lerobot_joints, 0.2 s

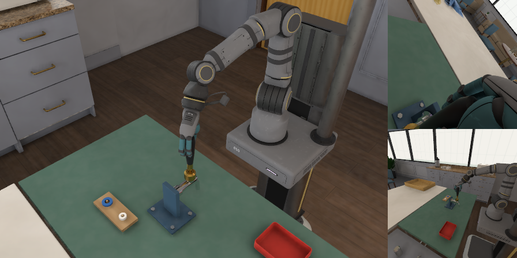R joints -19 -10 -29 119 22 40 -46, 442 -11 221, -1 0 -100, 93 38 -1, 20, tips 12 24 104, 20 57 106, 5 56 105. Torso joints 502. Base. Camera 943 516 899, -54 -55 -64, -72 70 0
{"j1.pos": -19.4, "j2.pos": -9.9, "j3.pos": -28.9, "j4.pos": 119.1, "j5.pos": 21.7, "j6.pos": 40.3, "j7.pos": -45.6, "grip.pos": 25, "thumb_x.pos": 12.5, "thumb_y.pos": 23.8, "thumb_z.pos": 104.3, "index_x.pos": 20.4, "index_y.pos": 56.7, "index_z.pos": 105.7, "middle_x.pos": 4.9, "middle_y.pos": 56.1, "middle_z.pos": 105.3, "t1.pos": 502.4, "forward.pos": 0.0, "left.pos": 0.0, "turn_left.pos": 0.0}

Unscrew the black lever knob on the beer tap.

{"j1.pos": -20.9, "j2.pos": 3.4, "j3.pos": -39.4, "j4.pos": 106.9, "j5.pos": 41.7, "j6.pos": 65.5, "j7.pos": -90.2, "grip.pos": 7, "thumb_x.pos": 13.8, "thumb_y.pos": 39.9, "thumb_z.pos": 99.6, "index_x.pos": 18.9, "index_y.pos": 46.6, "index_z.pos": 103.2, "middle_x.pos": 4.8, "middle_y.pos": 47.0, "middle_z.pos": 102.0, "t1.pos": 502.4, "forward.pos": 0.0, "left.pos": -0.2, "turn_left.pos": 0.0}
